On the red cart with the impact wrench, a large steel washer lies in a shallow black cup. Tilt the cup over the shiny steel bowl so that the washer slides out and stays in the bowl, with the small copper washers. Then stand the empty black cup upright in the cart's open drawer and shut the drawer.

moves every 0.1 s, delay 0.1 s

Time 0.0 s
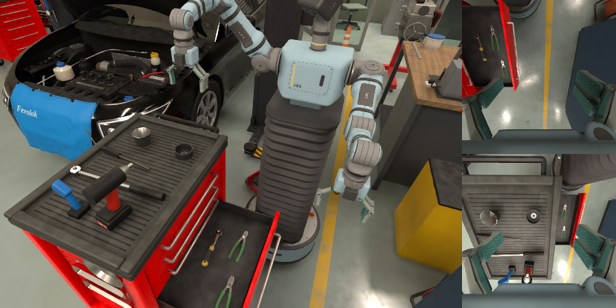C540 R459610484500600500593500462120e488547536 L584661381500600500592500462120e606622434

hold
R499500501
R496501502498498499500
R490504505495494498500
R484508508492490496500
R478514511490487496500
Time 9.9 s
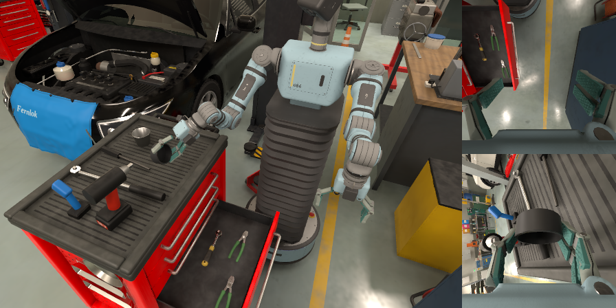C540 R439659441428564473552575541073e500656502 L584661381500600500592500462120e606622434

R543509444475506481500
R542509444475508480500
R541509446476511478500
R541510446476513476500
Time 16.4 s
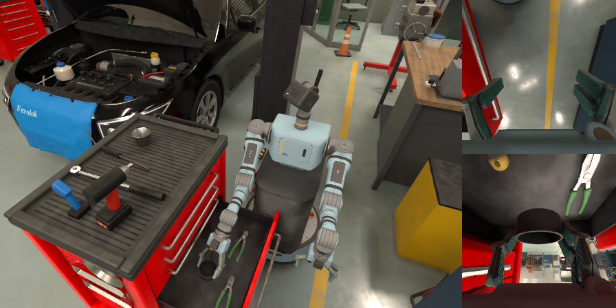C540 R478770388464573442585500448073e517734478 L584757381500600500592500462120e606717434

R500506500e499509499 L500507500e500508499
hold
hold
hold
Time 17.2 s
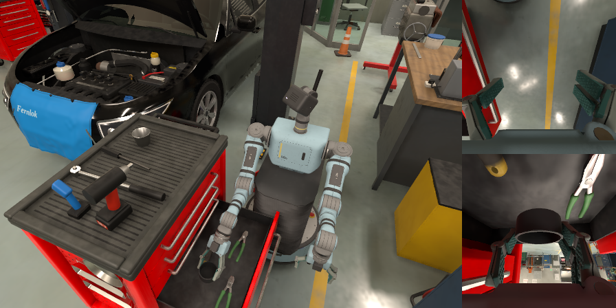C540 R478773388464573442585500448073e517739478 L584760381500600500592500462120e606721434

R493528503
R494530503
R496527502
R499522502
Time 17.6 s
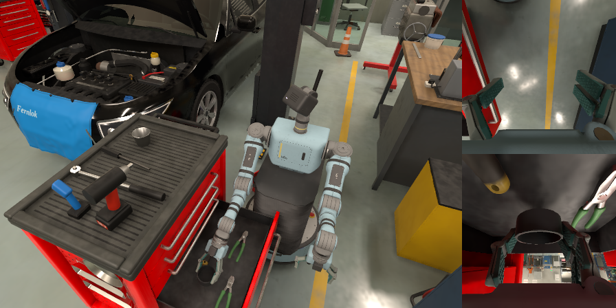C540 R475784389464573442585500448073e515740479 L584760381500600500592500462120e606721434

R500516501
R501510501
R500505500
R501502500
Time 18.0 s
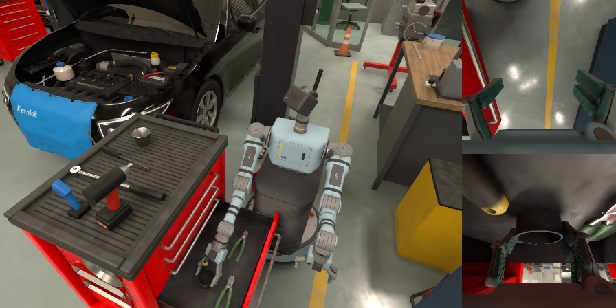C540 R475791389464573442585500448073e515739479 L584760381500600500592500462120e606721434

R500502500501500499525
hold
R500501501500500500500
hold
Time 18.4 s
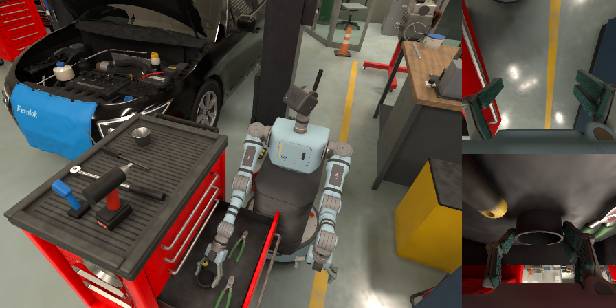C540 R475792389465574442585500448090e514737478 L584760381500600500592500462120e606721434

hold
R500500500
hold
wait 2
R500494500
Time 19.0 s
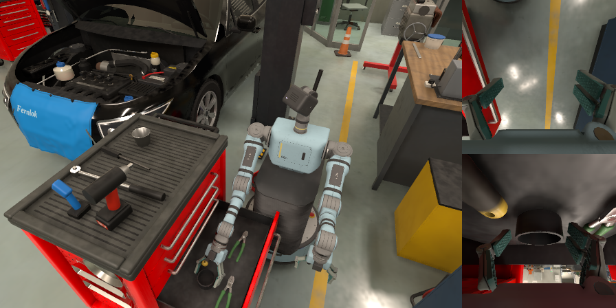C540 R475792389465574442585500448098e514738479 L584760381500600500592500462120e606721434

R501486500
R505474500502500497500
R511463501504500493500
R522455502506500488500
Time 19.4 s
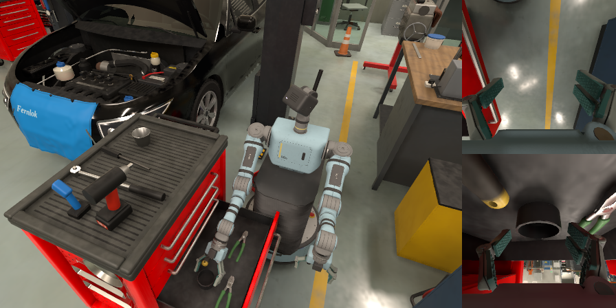C540 R476786390466575443585499448098e515739479 L584760381500600500592500462120e606721434

R532453503509500484481
R542456505511497482500
R549461507511494481460
R556467508510491481460
